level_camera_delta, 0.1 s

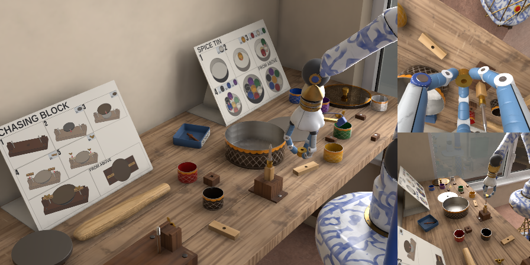R 283 812 1380, -5 99 12, -67 5 -74, 21, tips 0 -18 146, 16 9 146, -16 9 146. Base. Camera 941, -1 48 88, 100 1 0

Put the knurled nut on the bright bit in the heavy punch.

R475451494511462502485t500512494i485491492m516491491 B500500500
